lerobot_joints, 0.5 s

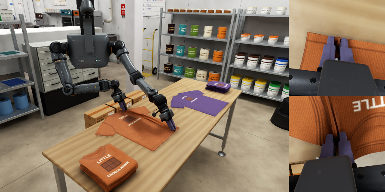R joints 29 -8 -62 87 -39 -78 69, 401 217 19, 41 30 -86, 59 -81 0, 12. L joints 47 17 -7 40 3 -58 30, 752 472 20, 46 34 -82, 59 -81 0, 12. Torso joints 408. Base. Camera 1746 -48 730, -87 28 -40, 29 96 2
{"right_j1.pos": 28.8, "right_j2.pos": -7.5, "right_j3.pos": -62.4, "right_j4.pos": 87.5, "right_j5.pos": -38.6, "right_j6.pos": -77.7, "right_j7.pos": 69.2, "right_grip.pos": 12, "left_j1.pos": 47.4, "left_j2.pos": 16.5, "left_j3.pos": -7.4, "left_j4.pos": 40.3, "left_j5.pos": 3.4, "left_j6.pos": -57.6, "left_j7.pos": 30.0, "left_grip.pos": 12, "t1.pos": 408.3, "forward.pos": 0.0, "left.pos": 0.0, "turn_left.pos": 0.0}

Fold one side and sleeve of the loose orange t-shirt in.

{"right_j1.pos": 28.7, "right_j2.pos": -6.5, "right_j3.pos": -61.5, "right_j4.pos": 88.0, "right_j5.pos": -39.7, "right_j6.pos": -77.2, "right_j7.pos": 69.4, "right_grip.pos": 8, "left_j1.pos": 48.7, "left_j2.pos": 15.7, "left_j3.pos": -8.5, "left_j4.pos": 38.1, "left_j5.pos": 4.1, "left_j6.pos": -56.7, "left_j7.pos": 30.3, "left_grip.pos": 8, "t1.pos": 408.3, "forward.pos": 0.0, "left.pos": 0.1, "turn_left.pos": 0.0}
